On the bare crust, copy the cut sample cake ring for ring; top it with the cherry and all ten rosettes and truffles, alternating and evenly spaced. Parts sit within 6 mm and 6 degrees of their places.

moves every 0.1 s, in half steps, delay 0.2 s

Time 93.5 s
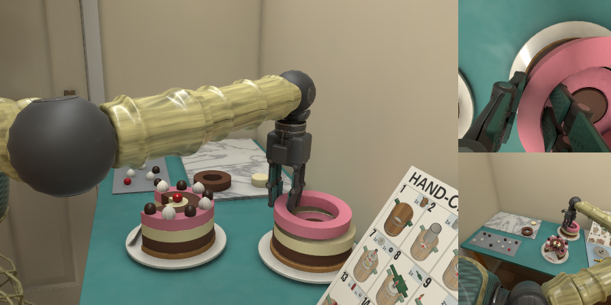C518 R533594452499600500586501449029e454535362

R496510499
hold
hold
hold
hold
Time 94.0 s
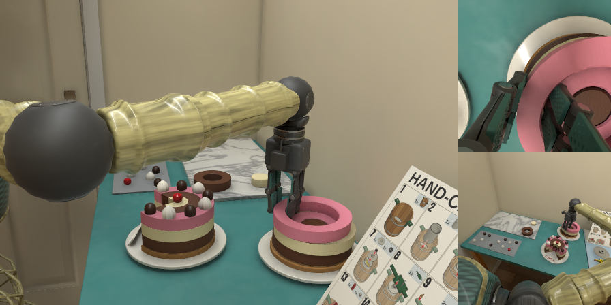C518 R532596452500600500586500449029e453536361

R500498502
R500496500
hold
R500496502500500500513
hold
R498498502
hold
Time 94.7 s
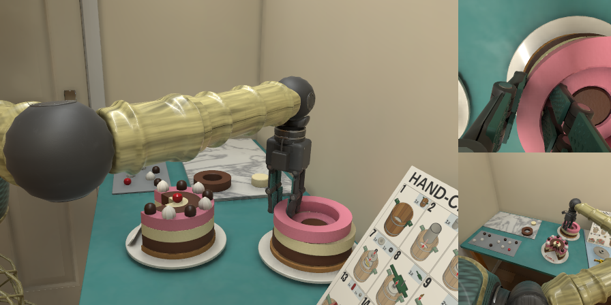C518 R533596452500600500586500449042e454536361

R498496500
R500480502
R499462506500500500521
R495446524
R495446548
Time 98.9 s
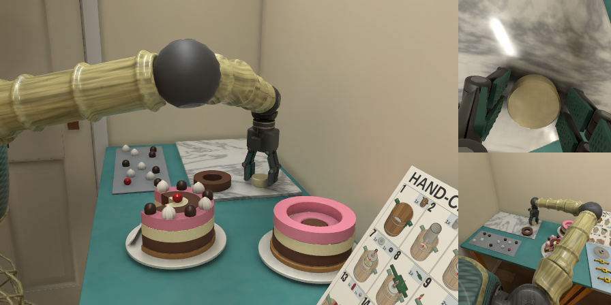C518 R527613534500600500586500449063e483523427

hold
hold
R500498498
R503492484
R507484467500500500496
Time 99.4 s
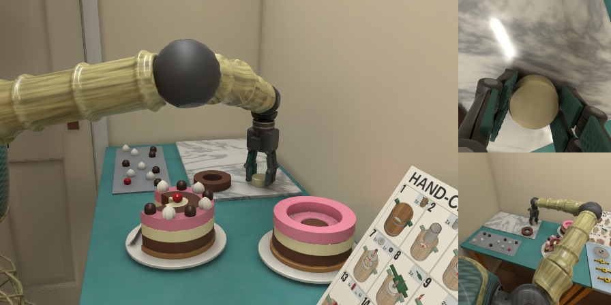C518 R527613534500600500586500449048e483523427

R512472441
R517464424
R519458412
R520458408
R520458406
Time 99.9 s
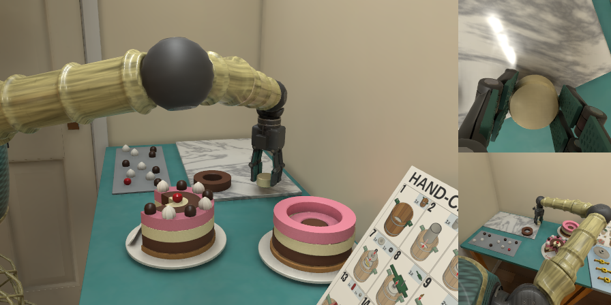C518 R531604515500600501586500449048e479521412

R521458404e474508426
R520458406
R522458407
R522456407
R520456406
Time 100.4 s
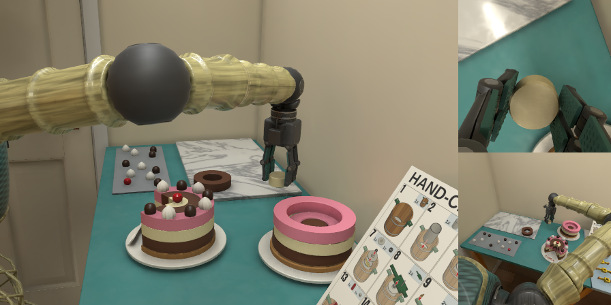C518 R537593489500600501586500449048e471523391

R520458406
R521458404
R523456405
R522458407
R520472408
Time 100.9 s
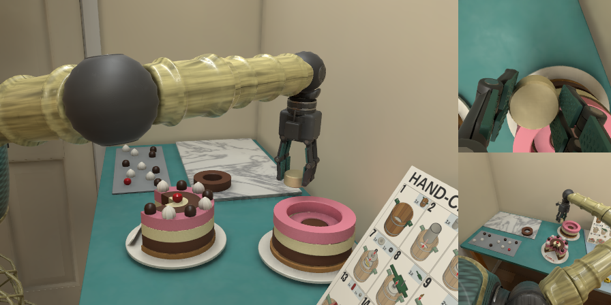C518 R542583465500600501586500449048e462525375

R519490414
R515516434
R510536457
R506536479
R502524492
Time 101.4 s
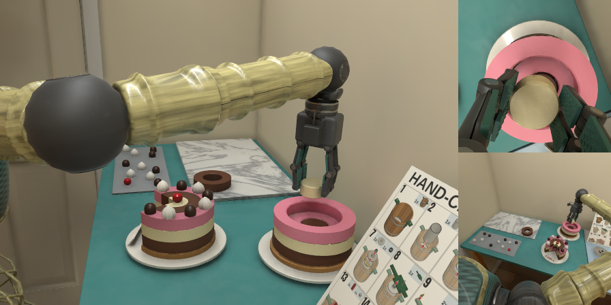C518 R547584445500600500586501449048e457530366

R498510500
hold
hold
hold
hold
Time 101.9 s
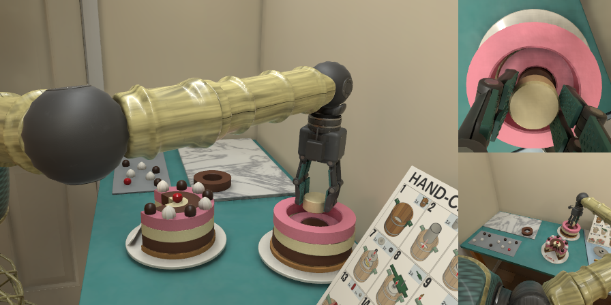C518 R548587444500600500586500449048e456531366

R495498503
R495498505
hold
hold
hold
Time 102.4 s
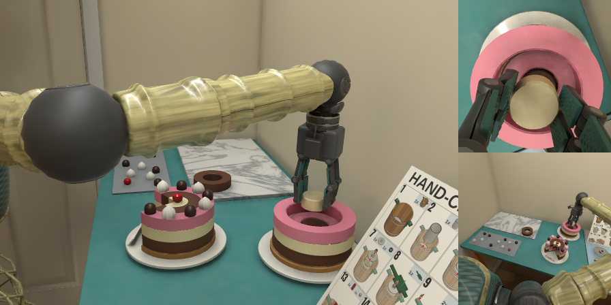C518 R547587445500600500586500449048e456531366

hold
R504514493
R505528487
R502534492
R498532500
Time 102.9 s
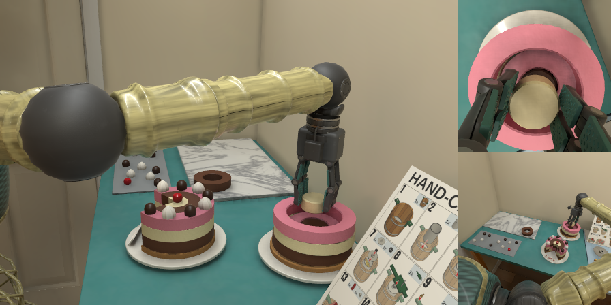C518 R547590443500600500586500449048e456532365

R497524504
R497516504
R497506504
hold
hold
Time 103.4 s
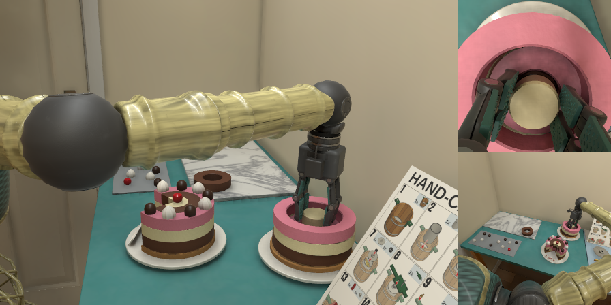C518 R548597443500600500586500449048e456533365

R497498504500500500511
hold
hold
hold
R498498500
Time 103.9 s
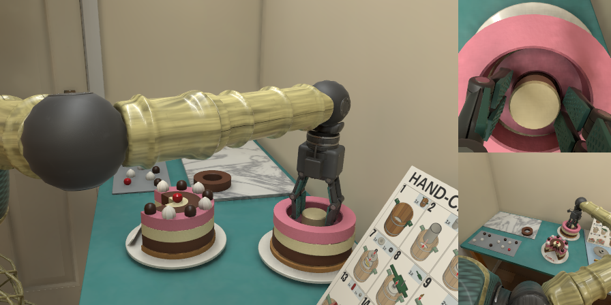C518 R547596443500600500586500449059e456533365

R500484498
R498464500e498502498
R489444512
R480436529500500500496
R463456556
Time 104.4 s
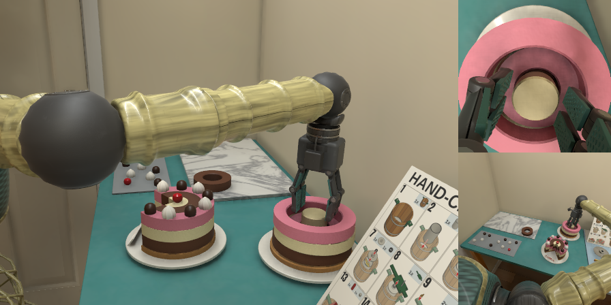C518 R546588445500600500586500449059e456533365

R446490579
R438510588
R438514590
R438516590
R438518588
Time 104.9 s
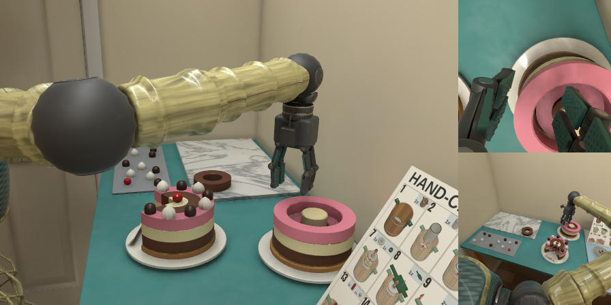C518 R534586463500600500586500449055e459528369

R440518586
R443518585
R443518583e524488541
R443518583e526488546
R440516586e526486552
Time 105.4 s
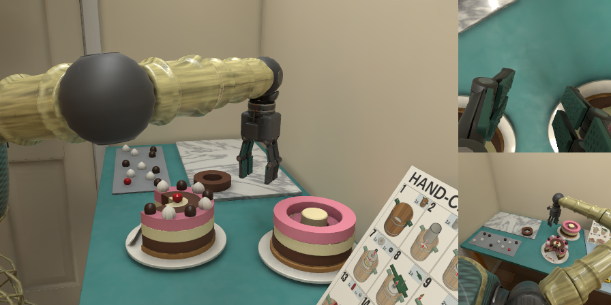C518 R517591487500600500586500449055e465524379

R438516588500500500500
R438516586
R440516586
R440516586
R440516586
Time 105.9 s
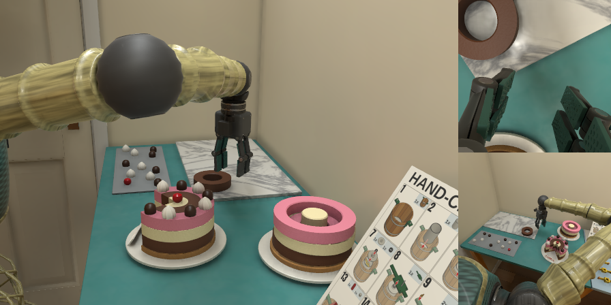C518 R501595510500600500586500449055e472518395

R443516585e524488574
R448516579e521492567
R457518565e517496560
R466520550
R475518534
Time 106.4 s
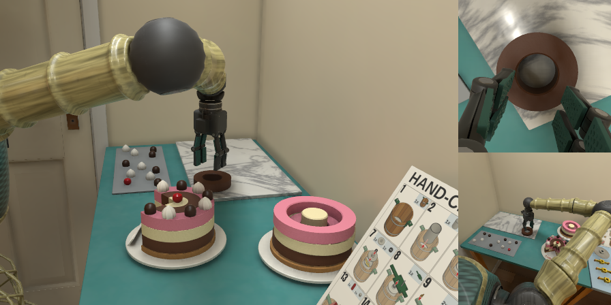C518 R487600531500600500586500449055e478514415

R486516520
R494508509
hold
hold
hold
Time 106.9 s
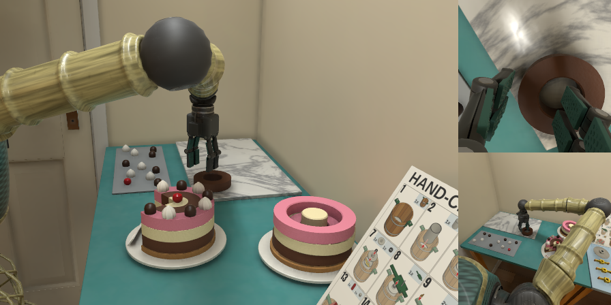C518 R483603537500600500586500449055e479514421

hold
hold
R500500498
R501502496
hold
R500500500
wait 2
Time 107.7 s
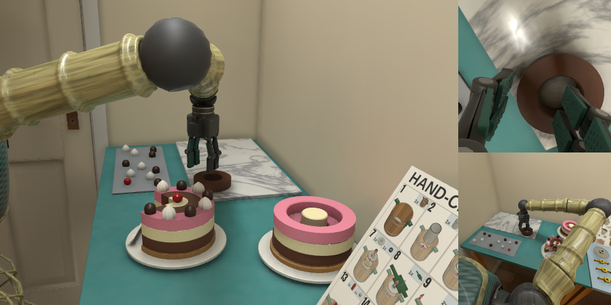C518 R484604536500600500586500449055e479515420

R500510502
R499520504
R499526504
R500524502
R498520500
R498514500
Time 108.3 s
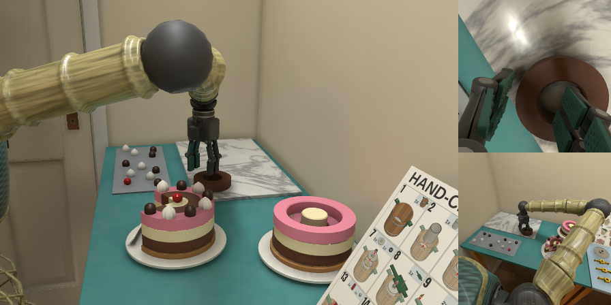C518 R484608537500600500586500449055e480516421

hold
R500500502
R500498502500500500483
hold
hold
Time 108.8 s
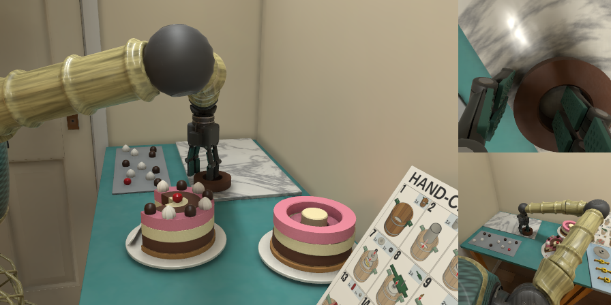C518 R484610537500600500586500449055e480517422

hold
R500496500
R501482496
R506464489
R521456465
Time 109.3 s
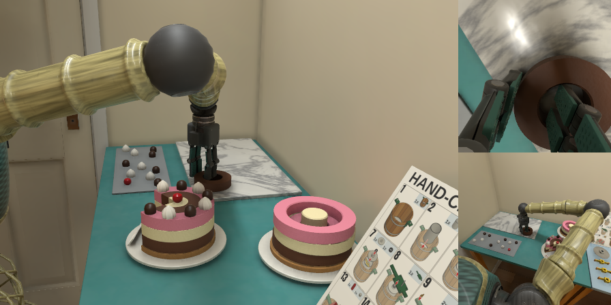C518 R484610536500600500586501449040e480516421

R539458438
R548462422e479508420
R553466415e476514416
R555466415e473514419
R553466415e472514425
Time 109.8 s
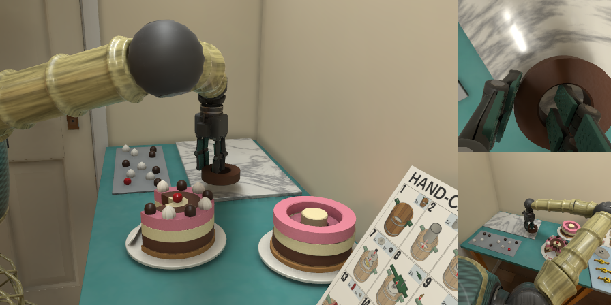C518 R493599522500600501586501449040e475517403

R553464415e471514429
R554466413
R556466413
R555466415
R555466415
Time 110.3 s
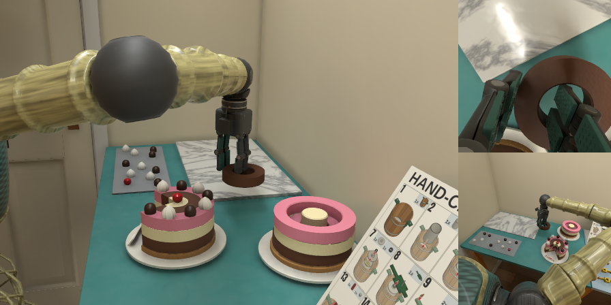C518 R508590498499600501586501449040e467521384

R553466415
R554466413
R556466413
R555464415
R553468417
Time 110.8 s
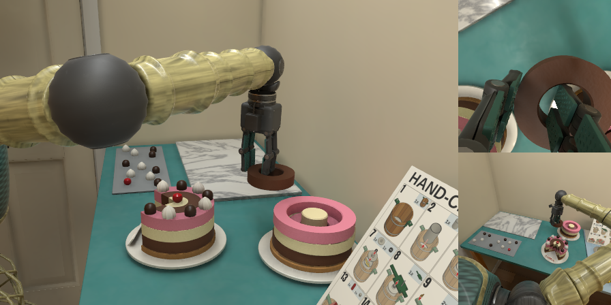C518 R523582474499600501586501448040e459526371

R553480417
R550496422
R538520440e491526482
R526538462
R514538480
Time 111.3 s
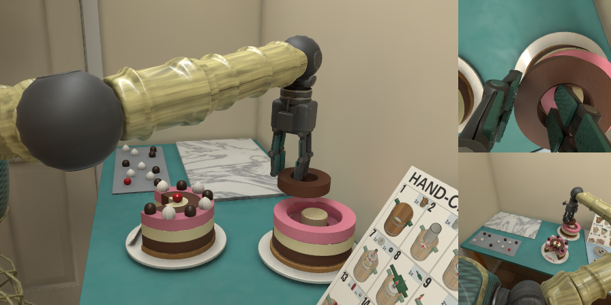C518 R538578451499600501586501448040e455530364

R505524493500500498500
R498510500
hold
hold
hold
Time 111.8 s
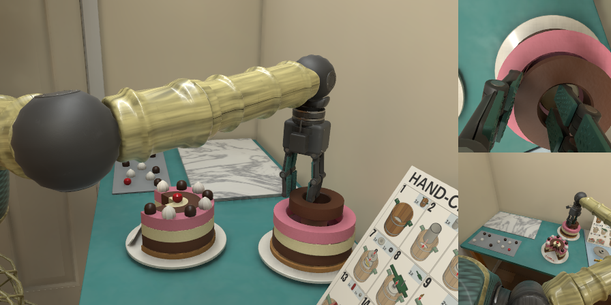C518 R540585447500600501586501448040e455533363

hold
hold
R497498504
R497498504
hold
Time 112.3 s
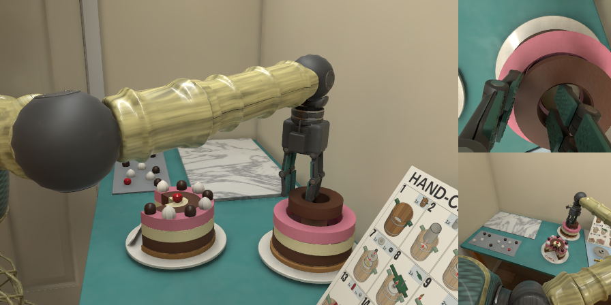C518 R540585448500600501586500448040e455533363

hold
hold
R501510494
R501520494
R501524496
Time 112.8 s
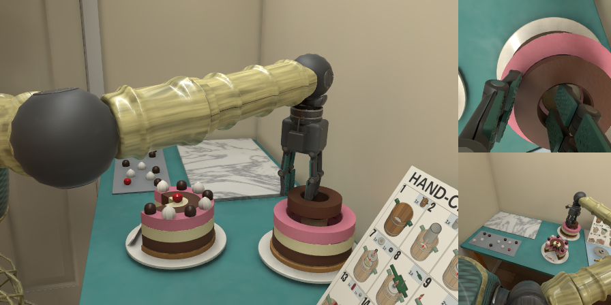C518 R540585448500600501586500448040e455533363

R498522500
R497518504
R497510504
R498502502
R498498502
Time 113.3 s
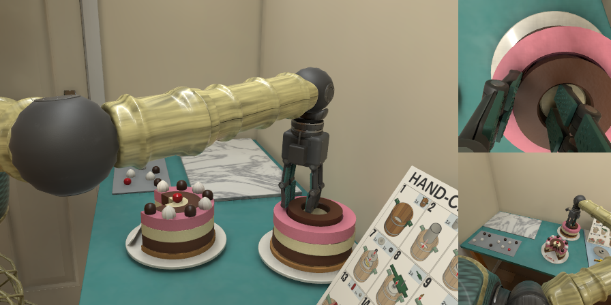C518 R540592447500600501586501449040e455534362

hold
R500498502
hold
hold
R500498498
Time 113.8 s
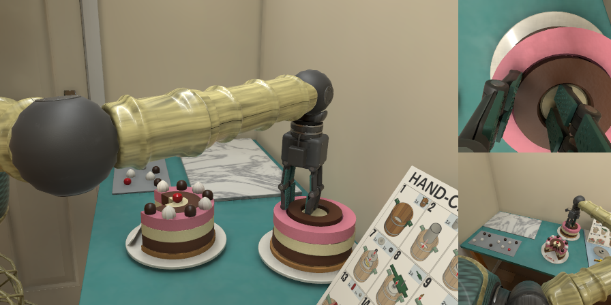C518 R540592447500600501586501448040e455534362

hold
hold
hold
hold
R495498503
R495498505500500500507
